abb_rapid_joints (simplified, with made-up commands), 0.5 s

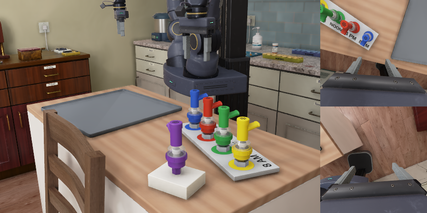R joints 11 -1 9 109 -21 72 4, 351 -294 236, 0 0 -100, 0 -100 0, 110. L joints 100 1 43 91 -12 72 -23, 233 564 233, 0 0 -100, 52 -85 0, 70. Torso joints 535. Base. Camera 620 1621 421, -23 -93 -30, -97 25 -3
T_ROB_R: MoveAbsJ [11.3,-1.1,9.0,109.1,-20.9,72.3,4.3], v10, fine, tool0;
T_ROB_R: g_MoveTo 110.0;
T_ROB_L: MoveAbsJ [99.8,0.7,43.2,90.8,-11.9,71.9,-23.3], v10, fine, tool0;
T_ROB_L: g_MoveTo 69.6;
Set_torso [535.1];
Set_base [0.0,0.0,0.0];

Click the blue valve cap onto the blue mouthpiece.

Stop;
